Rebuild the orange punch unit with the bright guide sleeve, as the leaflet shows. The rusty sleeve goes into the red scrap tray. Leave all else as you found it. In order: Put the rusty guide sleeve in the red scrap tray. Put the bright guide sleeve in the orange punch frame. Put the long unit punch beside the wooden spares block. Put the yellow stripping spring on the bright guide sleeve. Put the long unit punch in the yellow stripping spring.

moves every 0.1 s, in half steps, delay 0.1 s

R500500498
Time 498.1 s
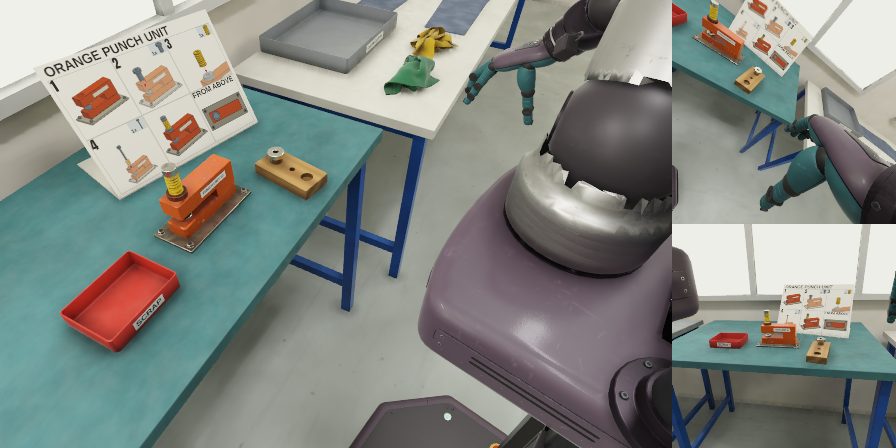C547 R580608428500600500422500562096t515488623i521606624m504606625r487607622l472604602e593483368

hold
Ri501500500r500489501l500498501
Ri502500500m501500500r500458494l502476507
Rm502500500r502437467l506446496
R498498498m502500500r503449447l507439468
Ri501500500r502476456l505461455
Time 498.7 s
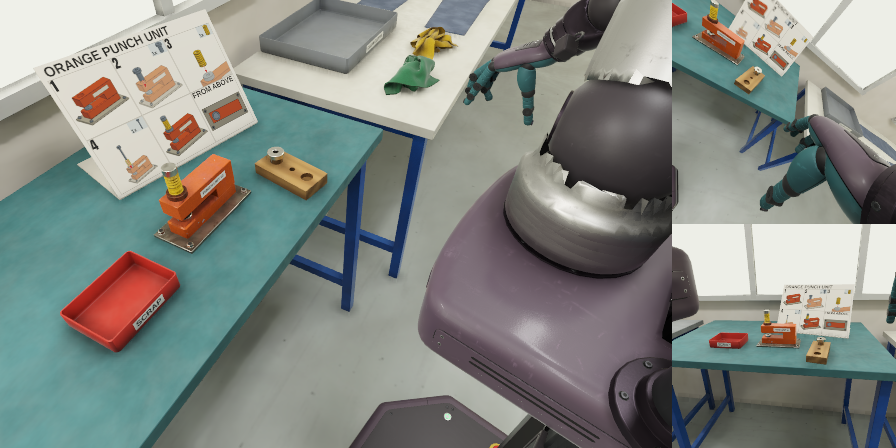C547 R580608428500600500422500562096t515488623i523605624m505606625r488551603l476563606e593483368

Rr501496479l501489465
Rl500501483
Rt500501500i500499500m500499500r500501495
R486500496t500512501i500485501m500488500r500501496l501500497
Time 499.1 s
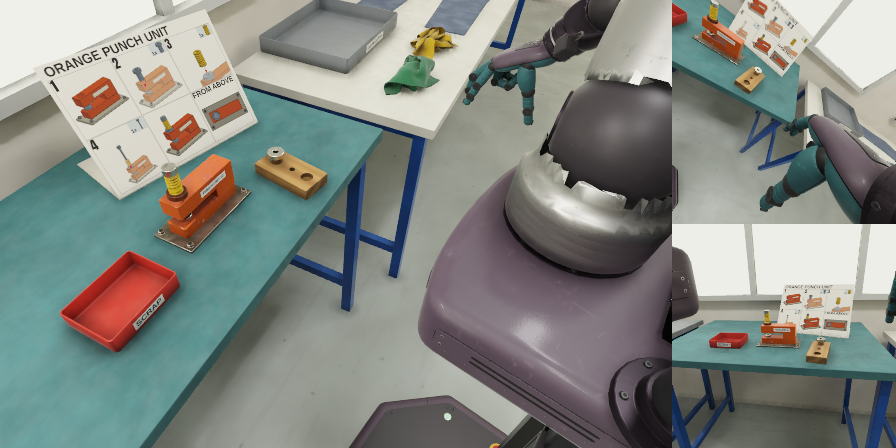C547 R580608428500600500422500562096t515488623i524605624m506606625r490539570l478539562e593483367

R466500494i500485501
R433500491500498500500t500514501i500487500m500488500
R401502485500496500500t500512500i500489500m500488500
R375502482500494500500t500513500i500489500m500488500
